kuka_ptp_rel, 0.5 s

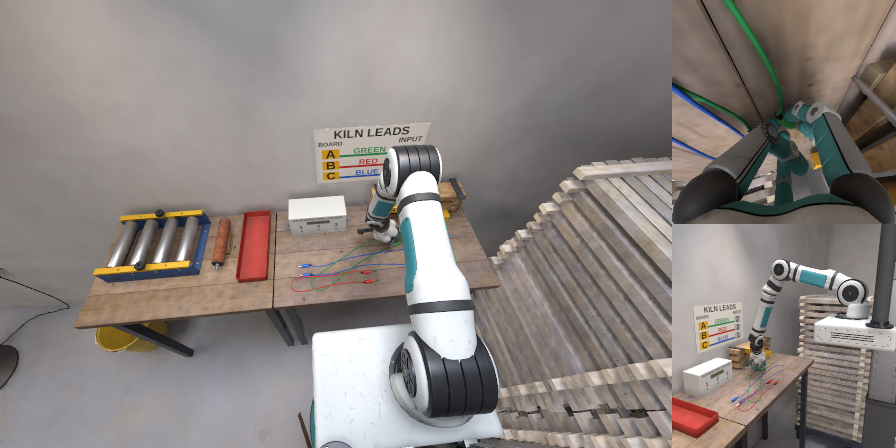R joints 2 67 94 -75 23 132, 626 -113 15, 21 -39 -90, 42 -79 44, 38, tips 0 28 100, 13 -2 145, 16 22 146, -16 22 146, -13 -3 145. Torso joints 857. Base. Camera 17 180 974, 59 -6 -81, -10 -100 0

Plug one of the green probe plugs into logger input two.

PTP_REL {A1 -0.02, A2 -1.89, A3 1.38, A4 1.10, A5 0.13, A6 -1.18}
GRIP(37.9)
